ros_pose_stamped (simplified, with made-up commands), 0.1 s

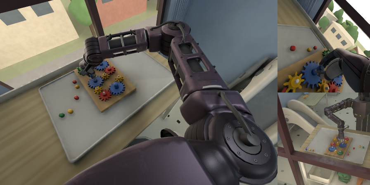R 525 46 90, 0 0 -100, 82 58 1, 14, tips 13 24 105, 20 50 106, 6 50 106, -8 34 49, -18 34 45. Base. Camera 113 -29 493, 47 -21 -86, -41 -91 0
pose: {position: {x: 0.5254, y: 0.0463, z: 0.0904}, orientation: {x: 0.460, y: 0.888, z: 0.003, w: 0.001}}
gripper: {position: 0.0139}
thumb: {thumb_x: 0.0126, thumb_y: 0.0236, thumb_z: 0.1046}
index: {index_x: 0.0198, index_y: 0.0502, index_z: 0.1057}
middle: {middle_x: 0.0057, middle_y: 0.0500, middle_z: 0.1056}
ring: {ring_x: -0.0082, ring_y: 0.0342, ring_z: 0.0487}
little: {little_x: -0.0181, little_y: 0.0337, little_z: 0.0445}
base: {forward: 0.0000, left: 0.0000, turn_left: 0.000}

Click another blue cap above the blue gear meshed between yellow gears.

pose: {position: {x: 0.5245, y: 0.0461, z: 0.0880}, orientation: {x: 0.460, y: 0.888, z: 0.003, w: 0.001}}
gripper: {position: 0.0000}
thumb: {thumb_x: 0.0136, thumb_y: 0.0321, thumb_z: 0.1024}
index: {index_x: 0.0190, index_y: 0.0462, index_z: 0.1040}
middle: {middle_x: 0.0054, middle_y: 0.0451, middle_z: 0.1037}
ring: {ring_x: -0.0083, ring_y: 0.0338, ring_z: 0.0493}
little: {little_x: -0.0179, little_y: 0.0338, little_z: 0.0445}
base: {forward: 0.0001, left: 0.0001, turn_left: 0.000}
